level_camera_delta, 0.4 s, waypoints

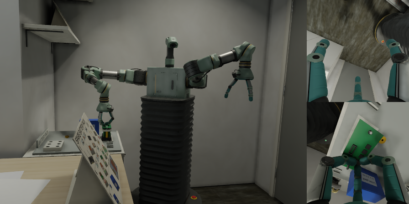R -303 373 1599, 0 100 1, -98 1 -20, 10, tips 0 -12 131, 12 7 132, -12 6 133. L 471 136 1329, 0 100 0, -93 0 36, 142, tips 0 82 147, 71 -41 147, -71 -41 147. Base. Camera 470, 0 13 99, 100 -3 0

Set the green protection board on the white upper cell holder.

R500501500500500500499t500499500i501500500m499500500 L500500501500500500500 B500500500
